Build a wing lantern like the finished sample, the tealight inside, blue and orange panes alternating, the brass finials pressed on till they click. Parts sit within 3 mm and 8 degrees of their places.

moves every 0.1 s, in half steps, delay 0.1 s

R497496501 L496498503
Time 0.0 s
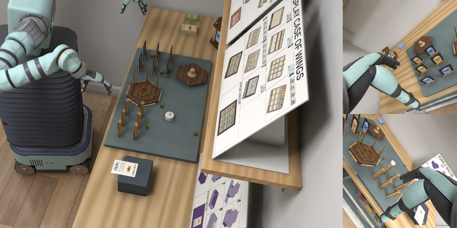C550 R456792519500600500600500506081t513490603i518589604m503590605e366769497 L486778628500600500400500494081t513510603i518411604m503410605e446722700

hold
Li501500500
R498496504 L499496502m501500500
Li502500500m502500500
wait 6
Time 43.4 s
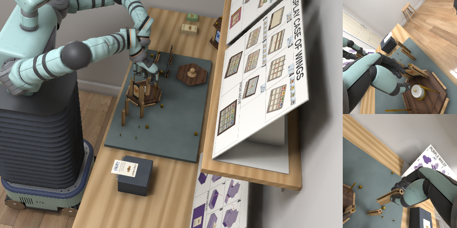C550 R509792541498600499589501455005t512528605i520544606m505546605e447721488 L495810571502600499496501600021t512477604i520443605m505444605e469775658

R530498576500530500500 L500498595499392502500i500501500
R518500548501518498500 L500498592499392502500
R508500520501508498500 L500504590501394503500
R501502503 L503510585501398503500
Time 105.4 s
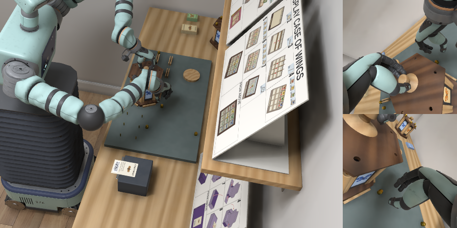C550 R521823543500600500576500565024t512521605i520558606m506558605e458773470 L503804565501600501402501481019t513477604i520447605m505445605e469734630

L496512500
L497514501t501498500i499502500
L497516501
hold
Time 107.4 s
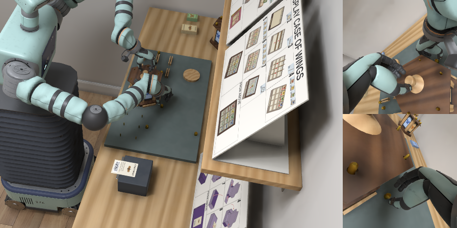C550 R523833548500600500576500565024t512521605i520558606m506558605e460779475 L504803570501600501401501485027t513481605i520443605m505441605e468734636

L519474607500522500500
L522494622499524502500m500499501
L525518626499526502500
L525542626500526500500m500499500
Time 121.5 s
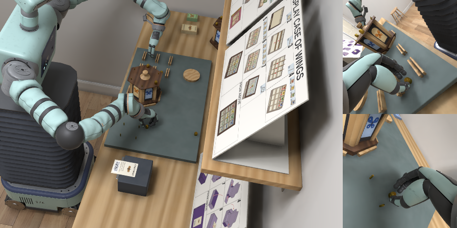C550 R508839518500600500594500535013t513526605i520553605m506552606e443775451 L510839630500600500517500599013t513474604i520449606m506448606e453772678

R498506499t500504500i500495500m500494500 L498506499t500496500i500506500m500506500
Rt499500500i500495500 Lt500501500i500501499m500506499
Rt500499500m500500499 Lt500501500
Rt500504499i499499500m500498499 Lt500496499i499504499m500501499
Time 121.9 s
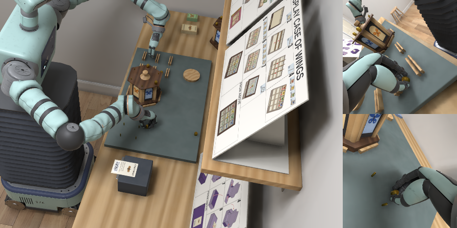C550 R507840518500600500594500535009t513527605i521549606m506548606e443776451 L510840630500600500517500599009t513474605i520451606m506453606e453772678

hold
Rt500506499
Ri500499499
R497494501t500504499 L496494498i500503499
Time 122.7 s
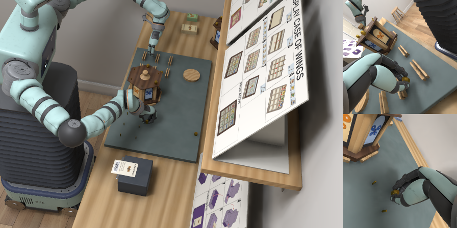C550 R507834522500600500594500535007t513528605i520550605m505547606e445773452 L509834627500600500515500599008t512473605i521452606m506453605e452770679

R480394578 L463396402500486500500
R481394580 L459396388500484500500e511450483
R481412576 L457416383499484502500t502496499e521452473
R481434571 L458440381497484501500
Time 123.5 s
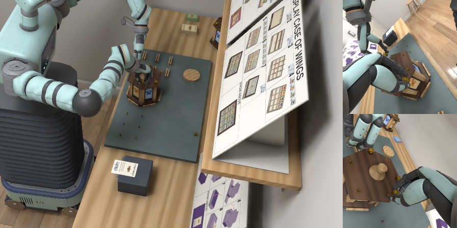C550 R500807550500600500594500535007t513529605i520550605m505547606e457756470 L492807580500600501493499600008t513473605i521452606m506453605e460753667

R498500499 L487500469
L496500491498498499500
R497498501 L497500501
hold
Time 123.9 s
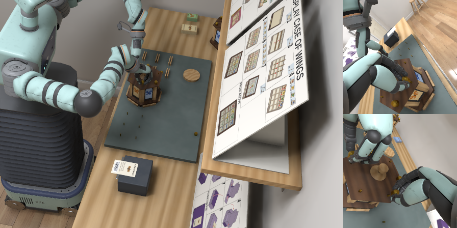C550 R500807550500600500594500535007t513529605i520550605m505547606e457756470 L491807576500600500491500600008t513473605i521452606m506453605e462752665

L498498499
hold
hold
hold
R496504498498500504500 L499504497495502504500
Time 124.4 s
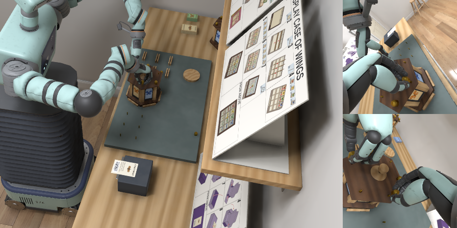C550 R500808550500600500594500535007t513529605i520550605m505547606e457756470 L491807576500600500491500600008t513473605i521452606m506453605e462752665

R494512499495500506500 L502510496489502508500
R496512500 L504510497492500507500
R497508501 L500508500
R496506498 L496508498
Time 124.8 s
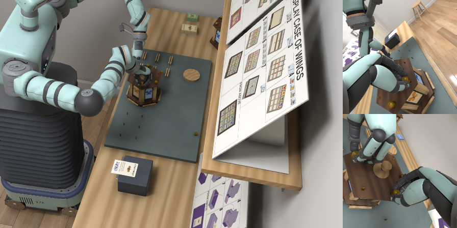C550 R500810550497600498594504535007t513529605i520550605m505547606e457757471 L492810575495600495492504600008t513473605i521452606m506453605e462756665

R496504498 L496506498
hold
R498500499
R498498499
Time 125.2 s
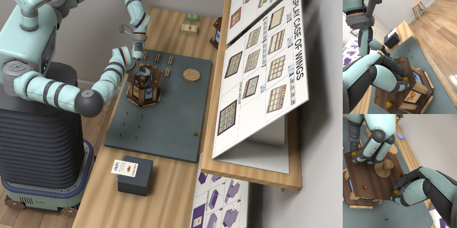C550 R500812550497600498594503535007t513529605i520550605m505547606e457758471 L491811575495600495492504600008t513473605i521452606m506453605e463757665

hold
Rt500503499m500499499 Lt501497499
R496498498t500501500i500499500m500499500 L498498499t500499500i500501500
Rt500499500i500501500m500501500 Lt500501500i500499500m500499500
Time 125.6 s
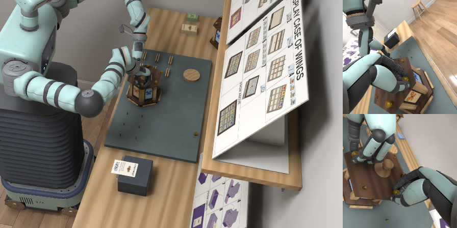C550 R500812550497600498594503535007t513529605i520550605m505547606e457758471 L491811575495600495492504600008t513473605i521452606m506453605e463757665

R498498499t500498500i500502500m500501500 Lt500501500i500498500m500498500
R497496501t500498500i500502500m500502500 L496496498t500502500i500498500m500497500
R497488501t500497500i500503500m500503500 L495488502t500503500i500497500m500497500
R497480501t500495500i500505500m500507500 L495482502t500505500i500493500m500493500e498488499
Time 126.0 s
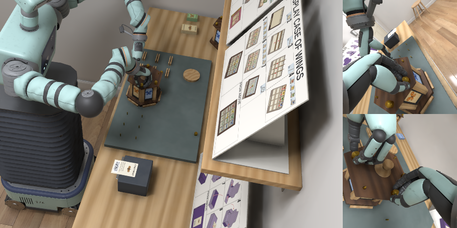C550 R500811550497600498594504535012t513526605i521552605m505550606e457757471 L491811575495600495491504600013t512476605i521450606m506450605e462756666

R504476502502502496500t500494500i500506500m500508500 L497480494505500496500t500505500i499492499m500492500
R512480504505502496500t500496500i500504500 L499480484509498491500t500502499
R521490504505500496500 L502488474508498493500
R523500503 L503498472t500499500i500499500
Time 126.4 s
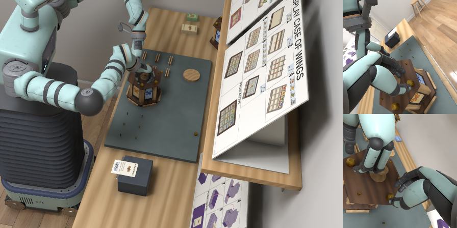C550 R502808551500600500594500534024t513521605i521558605m505557606e458757472 L492807572499600500491500600024t512479604i520442605m506443605e464752662

R515506501 L502506483
R504508500 L500510496
R499514502m500500499 L499512502
R500518500t500503499i499500500 L502518501
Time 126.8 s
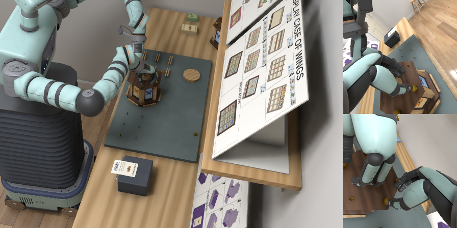C550 R504809552500600500594500534026t512519605i521558605m505557606e458758472 L492808570500600500491500600024t512479604i520442605m506442605e465752660

R503518499t502503499 L504518502t501500500
Rt503504499
hold
Rt503505500 Lt502500501
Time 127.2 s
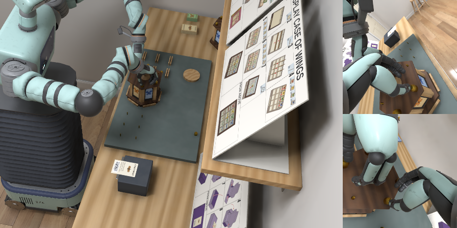C550 R504809552499600500594501534027t511518604i520558605m505557605e459759473 L492809570500600501491499600024t512479604i520442605m506442605e466753660

Rt504506500
Rt504507500
R502510501
R502500501t504508500
R503488504500500496500t505508500
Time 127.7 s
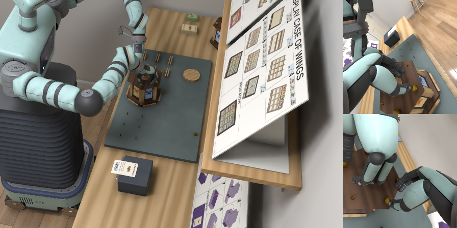C550 R504809551499600500594501534026t511518604i520558605m505557605e459759473 L492809570500600501491499600024t513479604i520442605m506442605e466753660

Rt504508500e498488504
hold
R499504502 Lt499500501
R499512502500500500500
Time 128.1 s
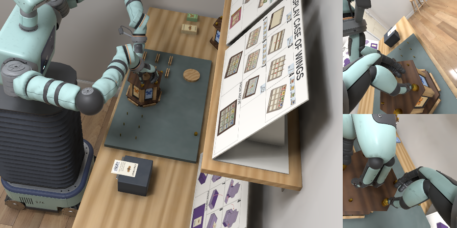C550 R505808552501600500594499534024t514521605i520558605m505557605e458757473 L492809570500600501491499600024t514479604i520442605m506442605e465752660

R500518500t502506499 Lt499500501
R503522499
hold
Rt502507498 Lt500501500
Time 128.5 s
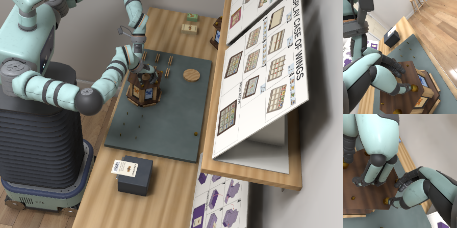C550 R504809552500600500594500534025t513520605i520558605m505557605e458758473 L492809570500600501491499600024t512479605i520442605m506442605e465752659

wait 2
Rt502508499
hold
R502514501t501504500i500497500m500498501 L502514501t500498500i500503500m500503500
R500502500t500501500i500495500m500496500 L500502504496502500500t500495500i500505500m500505500
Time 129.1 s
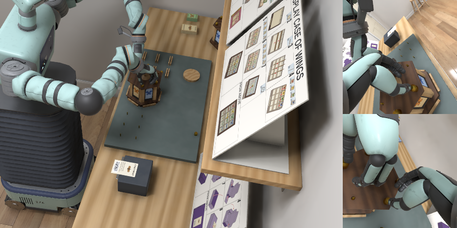C550 R504809552500600500594500534025t513520604i520558605m505557605e458758473 L492809570500600501491499600024t512479604i520442605m506443605e466752659

R495492497i500495500m500495500 L498492508i500505500
R480492494t499500500i500495500m500495500 L493494519t500496500i500505500m500505500
R468500492t499500500i500495500m500495500 L488500528t500496500i500505500m500505500
R469512495i500494500m500495500 L486510522t500496500i500505500m500505500
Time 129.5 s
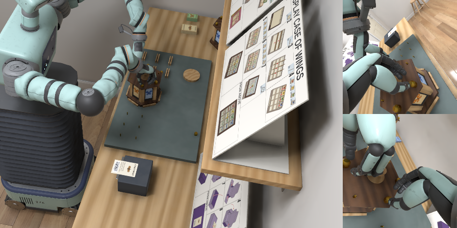C550 R502809551500600500594500534018t512520605i520551606m505551605e457756471 L492809574500600499491501600012t513474605i520449606m506449605e463753664

R481520497i500494500m500495500 L490520511t500496500i500506500m500505500
R494516499i500494500m500495500 L496516503t500495500i500506500m500505500
Rt500503500i500498499m500499500 L500508500500500500500t500499500i500502500m500501500
Rm500500499 Li499501499
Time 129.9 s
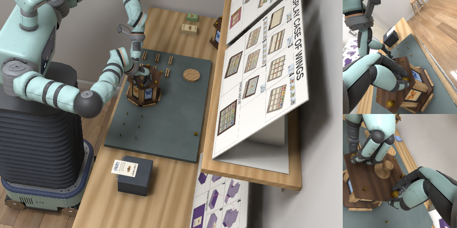C550 R500812551501600500594499534014t512520605i521547606m505548606e457758471 L491811575500600499491501600007t513472605i521452606m506453606e462754665

hold
hold
hold
R498492499 L497496501
R498488499 L497490501
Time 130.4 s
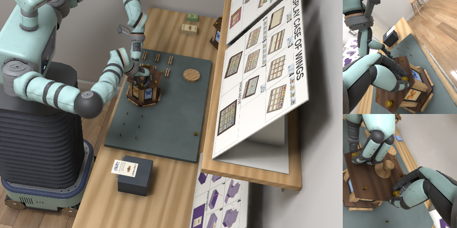C550 R499812551501600500594499534013t512523605i521548606m505549605e457758470 L491812575500600499491501600008t513472605i520451606m506452606e462754665

hold
R496494500
hold
L498498499
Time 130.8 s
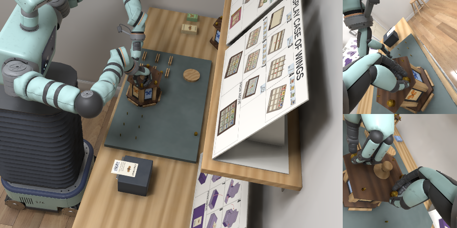C550 R499811551501600500594499534013t512523605i521548606m505549605e457757470 L491810576500600499491501600008t513472605i520451606m506452606e462754665

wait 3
Lt501498499
hold
hold
Lt500499500
hold
hold
R498498499i499499500 Li500501500
R498500499t500499500i500503500m500503500 L497500501t500500499i500499500m500499500
Ri500507500m500507500 Lt500501500
R498494499t500498500i500509500m500508500 L498494499t500502500i500498500m500498500
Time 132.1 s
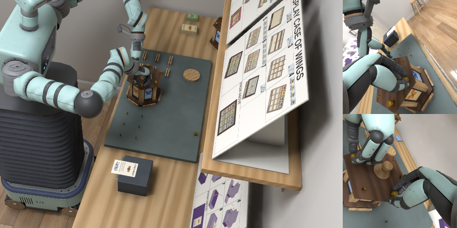C550 R499811551501600500594499534017t512522605i520551606m505552605e457758470 L491811576500600499491501600008t513472604i520450606m506451606e462754665

R502478496 L502480501t500503500i500498500m500497500
R510466489500502500500 L509468509500502500500t500504500i500497500m500497500
R536468474500506500500 L531468527500508500500t500507500i500492500m500492500
R566478455500512500500 L555478546500514500500t500505500
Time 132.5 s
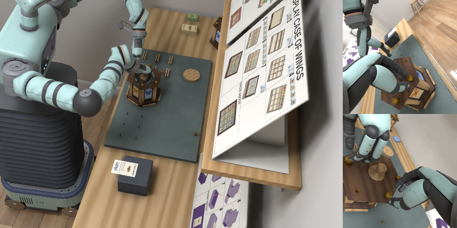C550 R503806548501600500595500532024t512521605i520558606m505557605e456755469 L494806579500600499494501600017t513476604i520447606m506447606e461753666

R588490442500516500500 L572498560502518501500i500496499
R599498434500516500500 L582516567503520499500
R603506432501516498500 L583548570503520499500
R601518431501518498500 L578576567503520499500e527552474
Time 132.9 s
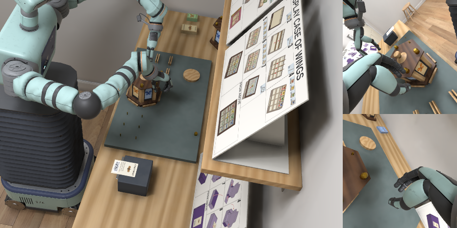C550 R525805534499600500598501521024t512521605i520558606m505557605e457759469 L512810593500600499509501600024t513479604i520443605m506442606e463761665

R601546431499518497500 L558592553501516498500
R601576431499518497500 L538594535501510498500e520570474
R601592431499518497500 L519574516e512560481
R596594437499518497500 L503548504
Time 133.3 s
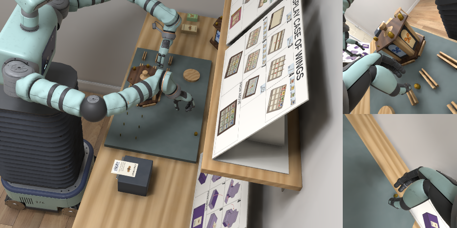C550 R548820520498600501600502508024t512521605i520558606m505557605e461770478 L522829601499600499517501598024t513479604i520443605m506442606e467774661

R570576451499514497500 L496526500
R544548467498508495500 L496508500
R518524482498504495500 L496500498
R500510496
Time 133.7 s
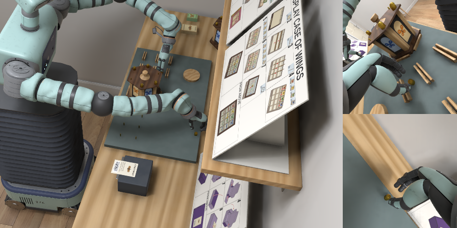C550 R560833512499600501600501501024t512521605i520558606m505557605e465779492 L522833602500600500517500599024t513479604i520443605m506442606e467776661

R496502500
hold
hold
hold
hold
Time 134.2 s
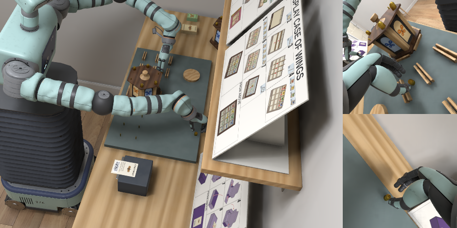C550 R560833512500600501600500501024t512521605i520558606m505557605e465780493 L522833601500600500517500599024t513479604i520443605m506442606e467776661

hold
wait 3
R489508499t500505500i500494500m500496500 L498506499t500496500i500503500m500505499
R487518500498502499500t500506500i500493500m500495500 L499518497t500495500i500504500m500506499
R489524499t500506500i500493499m500495500 L499526497m500506499
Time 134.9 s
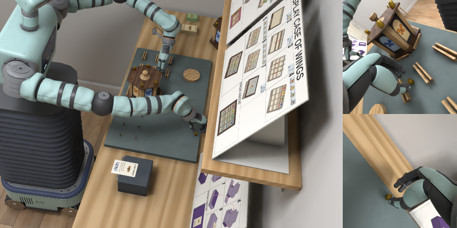C550 R560835512500600500600500500020t512523605i520555606m505556605e465780493 L522835602500600500517500599021t513477604i520444605m506444605e467776661

R491524500t500505500i500492499m500495500 L498526499t500496500i500504500m499505500
R493516501t500505500m500495500 L496516498t500496500i500504500m500504500
Rt500501500m500495500 L496504498i500504500m500504500
R492498498i499501500m500495500 Lt500496500i500504500m500505500
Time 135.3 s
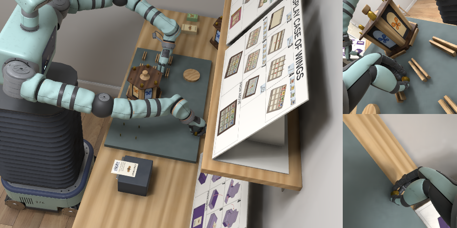C550 R559840512500600500600500500009t512528605i521548606m505550606e464783493 L522840601500600500517500599010t513473604i520449605m506450605e467780660

Rt501505498i499498499m500499499 Lt500501500i500504500m500499500
Lt500498500i499500500m500501500
Rt500505499 Lt500497499m500501499
Lt500495499i499500500m500502500
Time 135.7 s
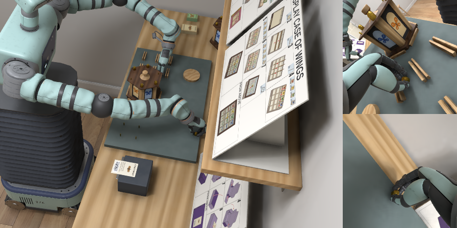C550 R559840512500600500600500500008t512528604i520548605m505549605e464783493 L522840601500600500517500599009t513472605i520450605m506451605e467780660

Lt500496499
Li500502499m500502499
Li500502499
hold
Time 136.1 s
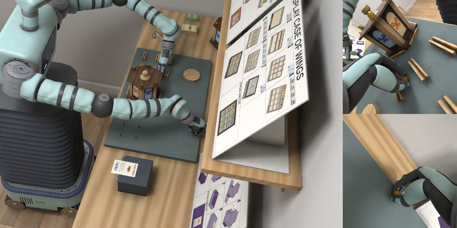C550 R559840512500600500600500500008t512528605i520548605m505549605e464783493 L522840601500600500517500599008t513472605i520450605m506451605e467780660

hold
hold
R489496499
hold
hold
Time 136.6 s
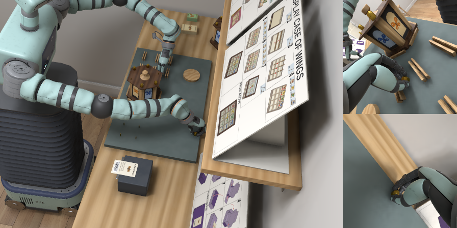C550 R558840512500600500600500500008t512528605i520548605m505549605e464783491 L522840601500600500517500599008t513472605i520450605m506451605e467780660

hold
R482478509 L498480499
R464454522500502500500e495466457 L497458496500498500500
R438426538502504501500e490442441 L494428481500488500500
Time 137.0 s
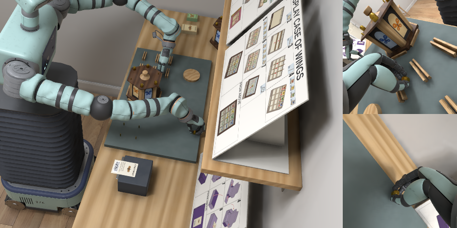C550 R555836514500600499600500499008t512528605i520548605m505549605e463779485 L522836601500600500516500599008t513472605i520450605m506451605e467777660

R414404552502506501500e486428441 L490404463500474500500
R401394561501506503500 L486396436503452499500
R398394567501506503500 L484398413501436498500
R397408568501506503500 L483416403500428500500e504416475
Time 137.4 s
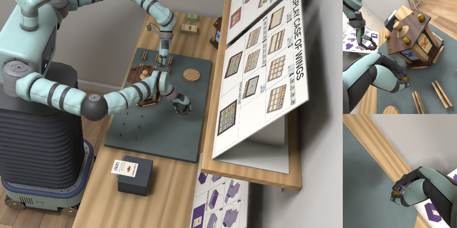C550 R536815527501600500600499495008t512528605i520548605m505549605e459763474 L520815588500600501483499599008t513472605i520450605m506451605e466763661

R397428568500508504500 L483440406498430499500e511420456
R397458568500508504500 L487466426496446498500e510444458
R397482568499506502500 L490486450496464498500e509466466
R398490571499506502500 L494496477498482499500e507484477
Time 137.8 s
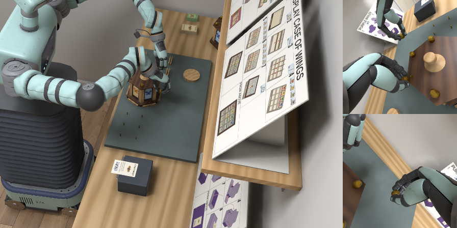C550 R514805542501600500599499489008t512528605i520548605m505549605e458751476 L517807572500600500445500583008t513472605i520450605m506451605e468749654

R397494573498508504500 L497502494500494500500
R402496568499508502500
R408498560499506502500 L497498501
R430502545501504503500
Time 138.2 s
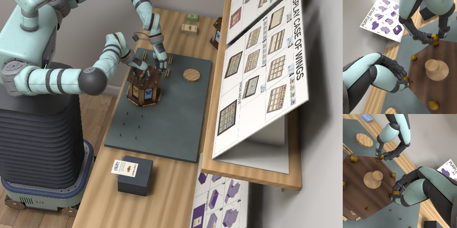C550 R493805556501600500599499484008t512528605i520548605m505549605e459743488 L517807571500600500442500582008t513472605i520450605m506451605e468748653

R457506527
R477506513
R492504503
hold
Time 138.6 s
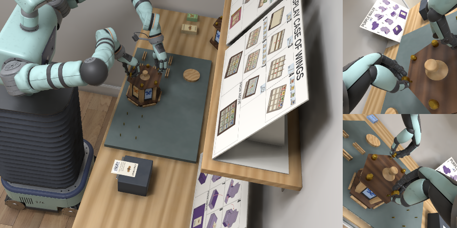C550 R487807560500600500599500483008t512528605i520548605m505549605e460741492 L517807571500600500443500582008t513472605i520450605m506451605e468748653

hold
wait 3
R501498498
hold
hold
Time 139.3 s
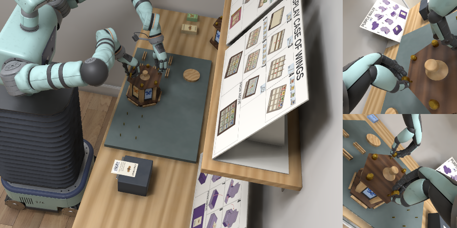C550 R488807560500600500599500483008t512528605i520548605m505549605e460741492 L517807571500600500443500582008t513472605i520450605m506451605e468748653

hold
R497506501499502502500 L496502498504500502500
R498514504501502503500 L496508498505500503500
R499514502 L498510499
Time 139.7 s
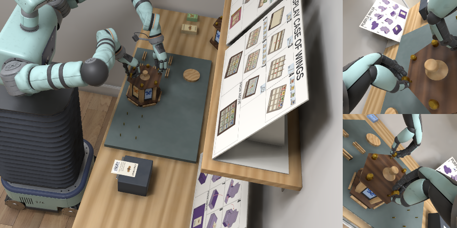C550 R487808560499600500598501483008t512528605i520548605m505549605e461743493 L517808571499600502443498582008t513472605i520450605m506451605e469748652

R498510499 L498510499
R498506499 L498506499
R498504499 L496504498
hold
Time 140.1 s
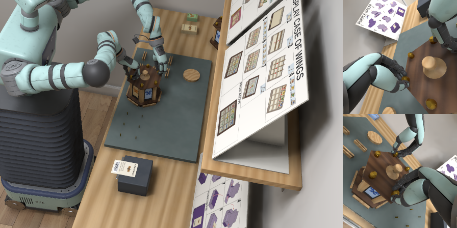C550 R488811561498600500598502483008t512528605i520548605m505549605e461744493 L517810571499600502443497582008t513472605i520450605m506451605e469749651

Rt502504499 L498498499
R498498499
hold
Rt501503500i500498500 Lt500498499i500501500
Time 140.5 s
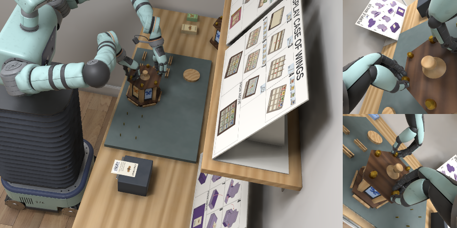C550 R488811561499600500598501483008t512528605i520548605m505549605e461744493 L517811571499600502443497582008t513472605i520450605m506451605e469750651

R498498499t500501500i500499500m500499500 L498498499t500499500m500501500
R498500499t500499500i500501500m500501500 L498500499t500501500i500499500m500499500
Ri500502500m500502500 L496498498t500501500m500498500
R496494498t500498500i500503500m500503500 L496494498t500502500i500497500m500497500
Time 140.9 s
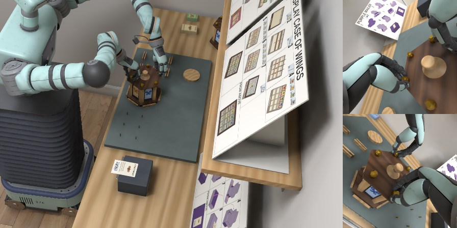C550 R488812561499600500598501483009t512527605i521548606m505549605e461744493 L517811571499600502443497582009t513473605i520450605m506451605e469750651

R496488498t500498500i500503500m500503500 L496490498t500502500i500497500m500497500
R498482499t500495500i500506500m500506500 L498484499t500505500i500494500m500493500
R504478497t500495499i500507500m500506500 L503480495498500499500t500505500
R512480495499498497500 L508480488495500497500
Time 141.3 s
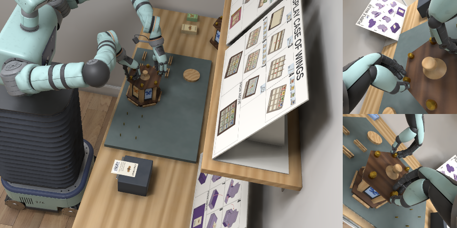C550 R488809561499600500598501483018t512524605i521553605m505555605e461743492 L518809571499600502443497582019t513476605i520445605m506445605e469749651

R521490490 L512490481
R523500490500500500500 L516500479
R515506492 L510506485
R504508497 L503508495
